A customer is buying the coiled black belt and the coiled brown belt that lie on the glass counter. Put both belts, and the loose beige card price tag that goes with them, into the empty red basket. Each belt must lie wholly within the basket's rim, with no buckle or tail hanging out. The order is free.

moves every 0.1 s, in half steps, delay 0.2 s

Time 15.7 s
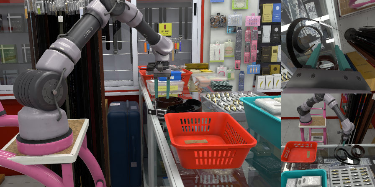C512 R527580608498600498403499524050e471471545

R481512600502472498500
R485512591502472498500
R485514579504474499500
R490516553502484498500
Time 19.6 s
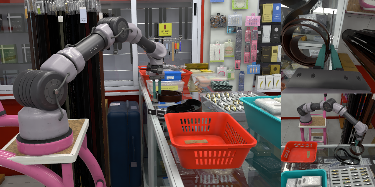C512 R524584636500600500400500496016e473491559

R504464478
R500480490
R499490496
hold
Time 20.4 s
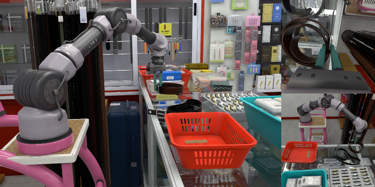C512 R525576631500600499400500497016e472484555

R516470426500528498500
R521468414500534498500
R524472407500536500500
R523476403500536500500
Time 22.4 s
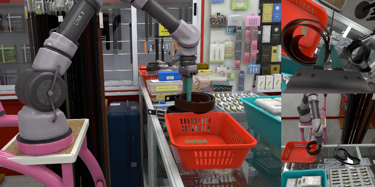C512 R551567532500600500471500596016e471451514

R524526409498536500500e526512491
R521536412498536500500e532516490
R521542414498536498500e539520489
R520548418500536498500e543524490
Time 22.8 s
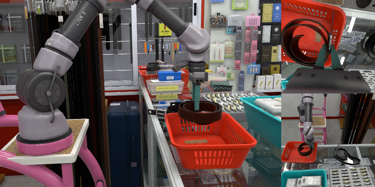C512 R556573513500600500498500600016e477453511

R519552422500536500500e547530491
R516554430498532500500e546532493
R513552445498524500500e542532494
R506546471498514500500e533528498
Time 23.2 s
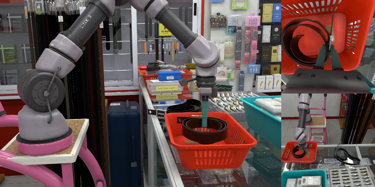C512 R560585496500600500524500597016e486459509

R500540490e524522503
R496534499e517518505
R498528502500500500522e516516503
R498514502e508510502
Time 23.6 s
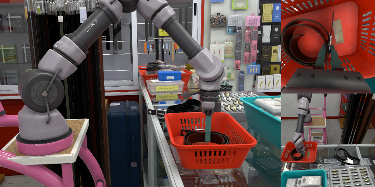C512 R561594492500600499530501595016e491463508

R498502502e502502502
Re500500502
hold
hold
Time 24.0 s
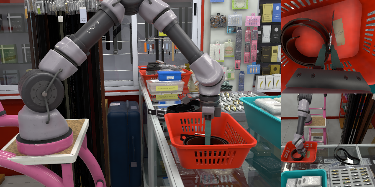C512 R561597492500600499530501595038e493465509

hold
hold
hold
hold
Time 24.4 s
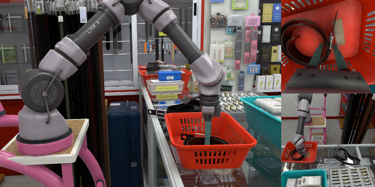C512 R561597492500600499530501595038e493465509

R498498502
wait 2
R498498502
hold
R498496502
R498480502
R497460504
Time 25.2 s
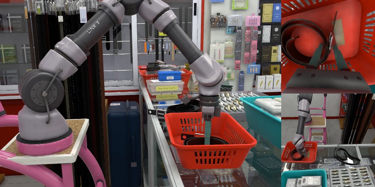C512 R561597493500600499530501595038e493465509

R493438515500502498500
R488424530500506500500
R482422552500510500500
R479426569500512500500
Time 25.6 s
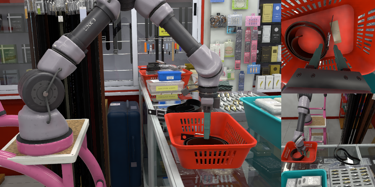C512 R560588495500600500531500595038e489461509

R473430578500514500500
R472434580500516500500
R471446586500516500500e450486535
R470462592500516500506
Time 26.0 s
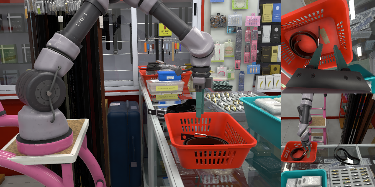C512 R555571512500600500542500591038e474453515

R469482598500516500500
R469498598500514500510
R469514598500514500500
R469524598502514500510
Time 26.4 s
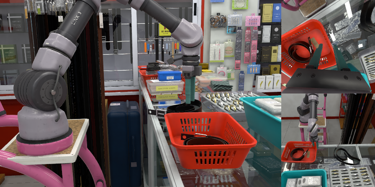C512 R549567532500600499552500586043e466453524

R469530598502514500500
R469530596500514500504
R469530596500514500500e480532559
R470530594500514500505
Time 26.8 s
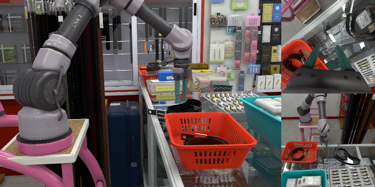C512 R543573553500600499561500580057e463457534

R467530596500514500500
R470530594502514500504
R471530586502514498500
R475530575500512498500
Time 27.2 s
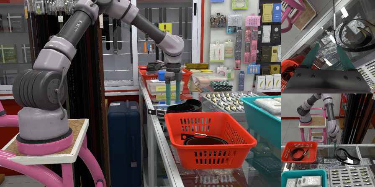C512 R538579571500600499568501574066e460463544

R482526552500508500500
R490524529
R496514509
hold
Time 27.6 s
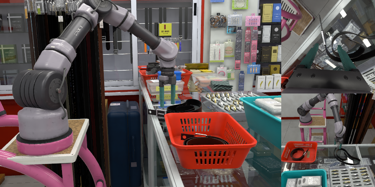C512 R534586585500600499573501568066e457471553

hold
hold
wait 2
R499496496
hold
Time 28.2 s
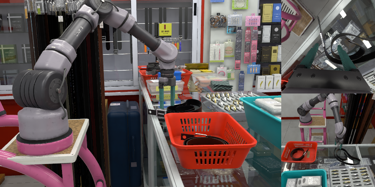C512 R533587586500600500573500568066e457472554

hold
hold
R498512500
R498528500
R498538498
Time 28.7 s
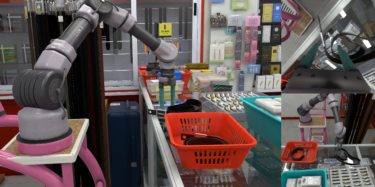C512 R534587585500600500573500568066e458472554

R498540498
R498536498
R498528498
R498516498
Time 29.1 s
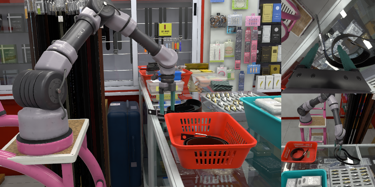C512 R534595585500600500573501568066e460476556

hold
hold
R498496500500500500460
R498496500500500500460
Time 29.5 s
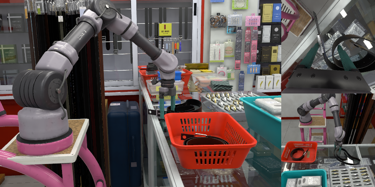C512 R534598585500600500573501568066e461477556

R498498500500500500460
hold
R498498498500500498460
R498496498500500498479
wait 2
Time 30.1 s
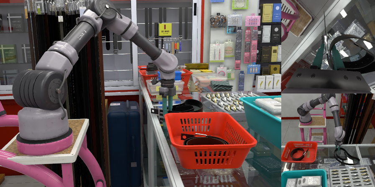C512 R534599585500600500573500568026e460477556

R498494500
R498482500
R498464500500500500496e489486494
R499442496e484474487
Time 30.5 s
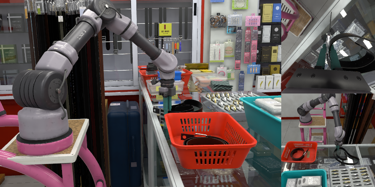C512 R534598585500600500573500568013e460476556

R500426490e482464478
R504422480e485460471
R505428473e490462469
R505446474e492472476
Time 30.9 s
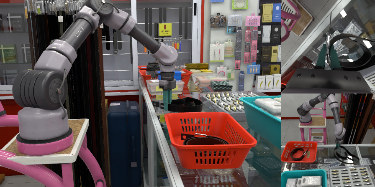C512 R534586584500600499573500568013e457470552

R502464480
R500482490
hold
hold
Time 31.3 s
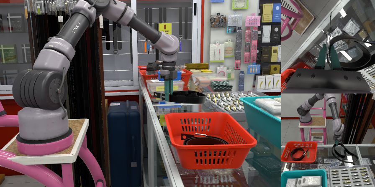C512 R535576579500600499573500568013e456465548

hold
hold
hold
hold
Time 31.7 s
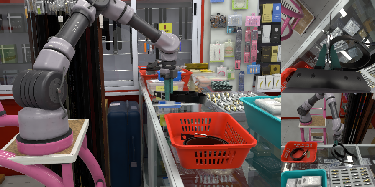C512 R535576579500600499573501568013e456465548

hold
R501492482502494498500
R506490458502490498500
R513486431502484500500
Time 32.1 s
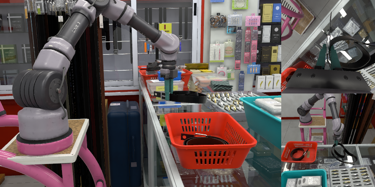C512 R535576579500600499573501568013e456465548

R515482413500478500500
R517480399500476498500
R518478394500474498500
R519478390500472500500
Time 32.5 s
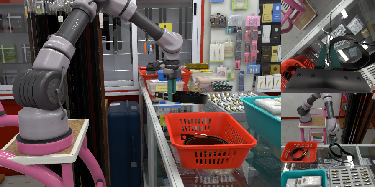C512 R538574564500600500563500578013e459458537

R519480390500472500500e517474444
R519480392500474500500
R519480392500474500500
R519478392500474498500
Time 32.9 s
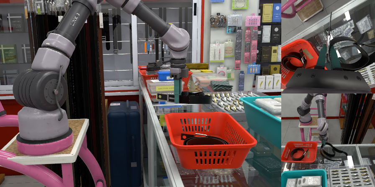C512 R542570543500600500548500588013e462453528

R519478392500474498500
R519478392500472500500
R519480392500472500500
R519480392500472500500
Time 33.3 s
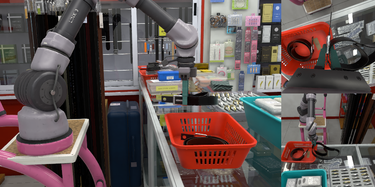C512 R546566517500600500527500596013e466447512

R518480394500474498500
R520480394500474498500
R519480392500474500500e520500459
R519480392500472500500
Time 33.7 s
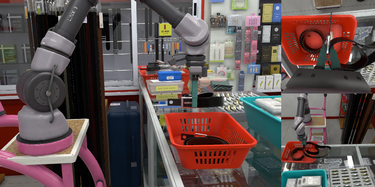C512 R551563494500600500507500600013e470445500

R518482394500472500500
R518492396500472498500
R518508408500474498500
R510542439500484500500
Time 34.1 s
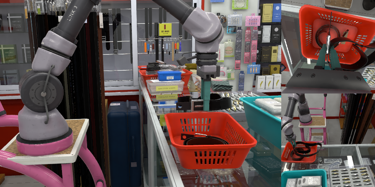C512 R555559470500600500487500599013e475446491

R503574472
R499586494
R498580500
R497564504
